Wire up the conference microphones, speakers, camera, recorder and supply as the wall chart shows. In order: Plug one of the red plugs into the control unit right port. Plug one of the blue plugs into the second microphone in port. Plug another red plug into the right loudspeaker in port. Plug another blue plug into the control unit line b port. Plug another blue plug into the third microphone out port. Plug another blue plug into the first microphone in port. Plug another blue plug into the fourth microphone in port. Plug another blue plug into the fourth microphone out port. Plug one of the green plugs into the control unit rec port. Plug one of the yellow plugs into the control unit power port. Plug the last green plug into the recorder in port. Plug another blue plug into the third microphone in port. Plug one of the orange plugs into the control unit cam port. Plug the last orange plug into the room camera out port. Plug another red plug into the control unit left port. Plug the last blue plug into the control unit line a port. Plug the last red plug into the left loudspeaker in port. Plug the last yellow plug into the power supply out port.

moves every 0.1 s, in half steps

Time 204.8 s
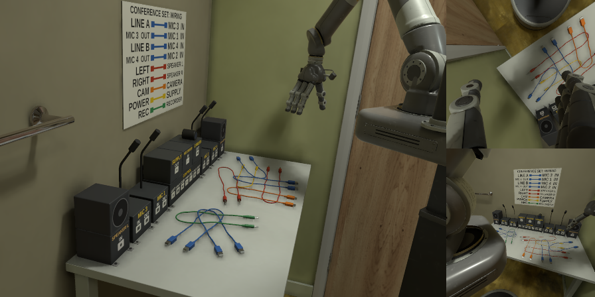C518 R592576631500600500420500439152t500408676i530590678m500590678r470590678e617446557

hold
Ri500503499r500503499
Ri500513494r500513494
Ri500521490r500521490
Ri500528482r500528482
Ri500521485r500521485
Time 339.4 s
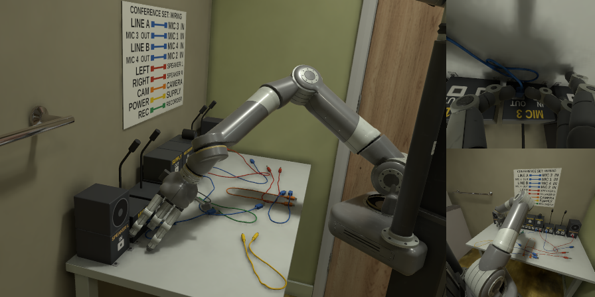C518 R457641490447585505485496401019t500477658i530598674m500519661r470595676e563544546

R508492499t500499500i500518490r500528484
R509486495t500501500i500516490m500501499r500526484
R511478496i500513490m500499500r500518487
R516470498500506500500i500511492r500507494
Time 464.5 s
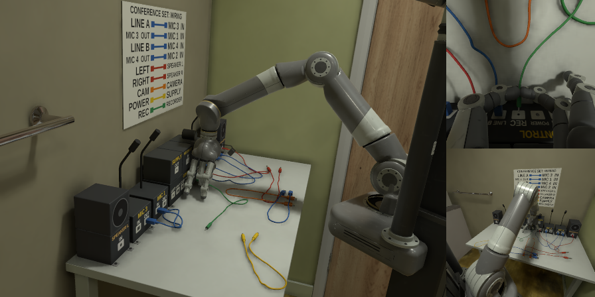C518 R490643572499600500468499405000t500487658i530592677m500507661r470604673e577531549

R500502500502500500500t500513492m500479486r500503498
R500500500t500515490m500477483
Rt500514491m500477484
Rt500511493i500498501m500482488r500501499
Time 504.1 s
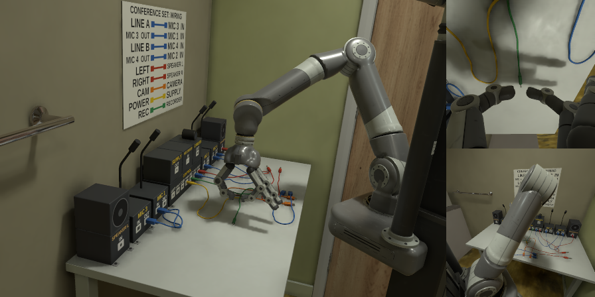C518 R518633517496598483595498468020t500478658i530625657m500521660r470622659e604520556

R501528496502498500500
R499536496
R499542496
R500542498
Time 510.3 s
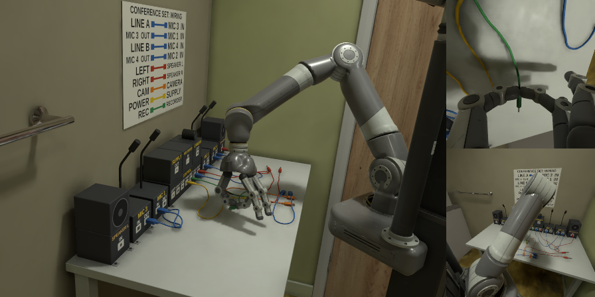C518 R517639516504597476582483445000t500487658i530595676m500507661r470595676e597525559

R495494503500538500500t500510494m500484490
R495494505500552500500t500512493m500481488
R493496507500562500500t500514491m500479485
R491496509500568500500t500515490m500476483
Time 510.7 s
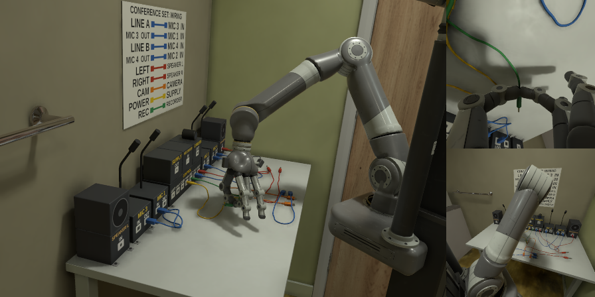C518 R515638518494597477552483416000t500487658i530595676m500507661r470595676e601520554

R491496509500570500500t500517489m500474480
R492494511500572500500t500519488m500471478
R494494515500572500500
R495494521500570500500t500519487
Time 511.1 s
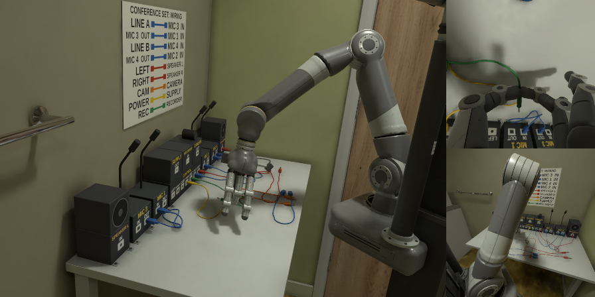C518 R513637521483597483500483401000t500488658i530595676m500508661r470595676e605514544

R501492533500566498500m500470477
R508490544501564494500
R516486557501560492500
R522484568501554490500
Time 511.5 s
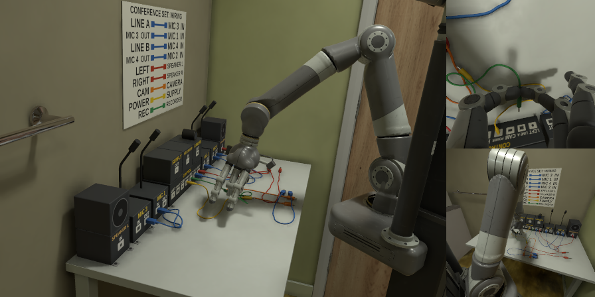C518 R516634532482598493453485413000t500488658i530595676m500508661r470595676e609510535

R525482575500546488500
R522480580498536488500
R516480581496518487500
R507480576496500487500t500516489i500498501m500474481r500498501
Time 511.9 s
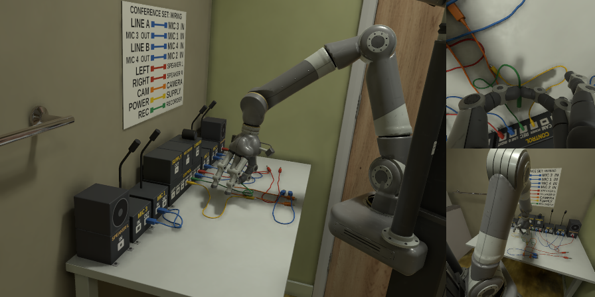C518 R520630549489599493435488425000t500488658i530595676m500508661r470595676e611509536

R491478572498480488500m500475482r500499501
R477478561500464488500t500517488i500499501m500472479
R463478547500458488500t500519487m500470477
R449476533500458488500i500501500
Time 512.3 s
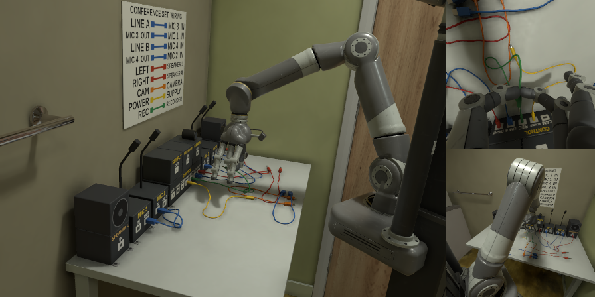C518 R515624562501600491456492411000t500488659i530594677m500508661r470594677e604515547

R437474515500468488500r500501499
R429478500502478488500
R427484491502488488500
R427490489501496490500
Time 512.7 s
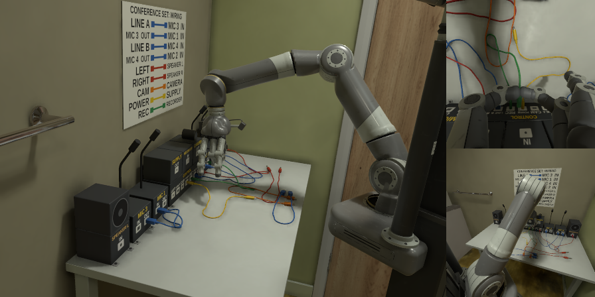C518 R499620562511599491469495405000t500488659i530595677m500507661r470595676e588526553

R436496493503498494500
R448502494503498496500
R462504498t500518487i500499500m500472478r500499501
R473504502t500516489m500474481
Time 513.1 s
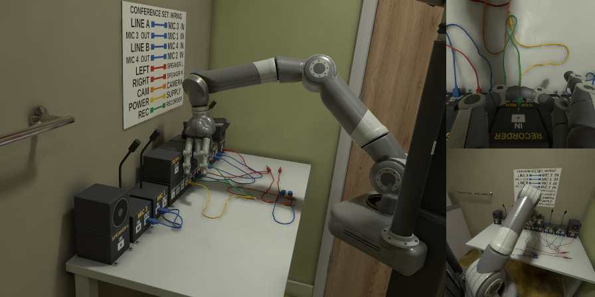C518 R489620561514599492470497405000t500488659i530594677m500508661r470595676e576535552

R488502502500500500500t500513491i500496501m500479485r500495502
R493500503t500510494m500484490
R498500502i500499500r500498500
Ri500502500r500502499
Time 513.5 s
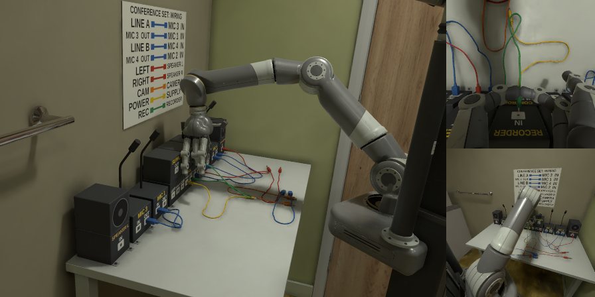C518 R487621562515599492470497405000t500487659i530591677m500507662r470590678e574537552

hold
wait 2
R500500502t500509494i500501499m500486491r500501500
R498500502500498500500t500508495m500488492
R495500503t500507496m500489493r500501500
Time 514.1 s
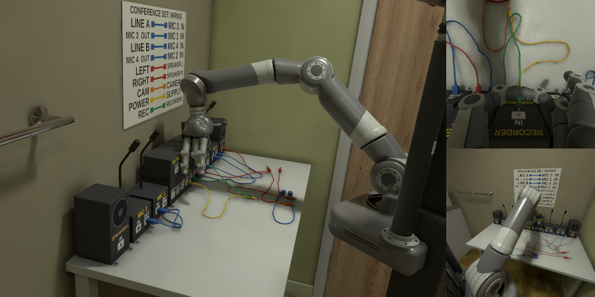C518 R487621562514599492470497405000t500487659i530594677m500507661r470594677e574537553

R493500505500496500500t500506496m500490494
R491502505
R491502503t500506497m500491495
R493500503
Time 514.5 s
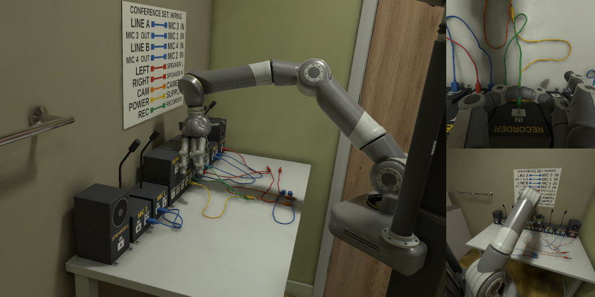C518 R485621563515599493472497404000t500487659i530594676m500508662r470594677e572538553

R493500503502500502500t500506496m500490494
R493500503503500509500t500507496m500489494
R493498503504502517500m500488492
R494496501507502523500t500508495m500487492
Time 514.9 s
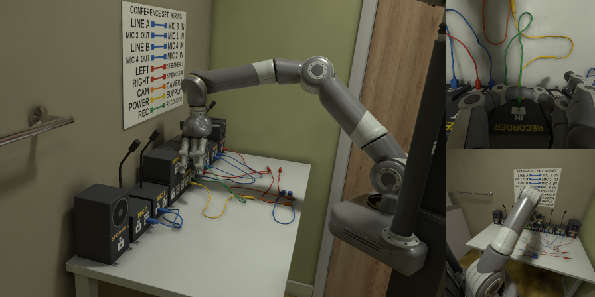C518 R484621563508600495473497404000t500487659i530595676m500508662r470594677e576535553

R498496500508502527500t500509494m500486491
R498496498508502529500
R500496500508500529500
R500494500508500529500
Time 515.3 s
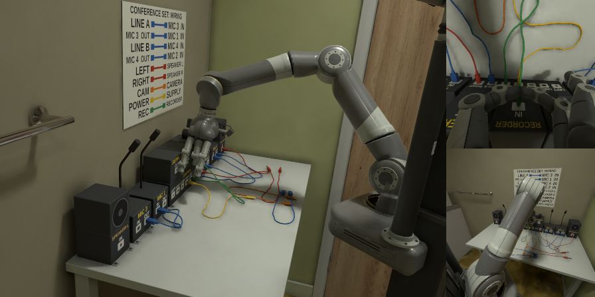C518 R484621563487599501473498404000t500487659i530595676m500508662r470594677e588526552

R498494500508500529500
R498494500506500525500
R498494500505500521500
R498494500502498512500
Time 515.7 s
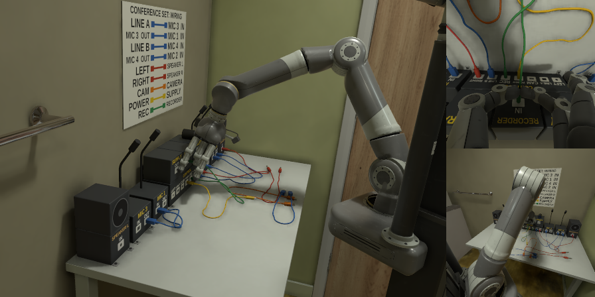C518 R484621563469595506473497404000t500486660i530595676m500508662r470594677e597519549

hold
R498498502500500502500
hold
hold
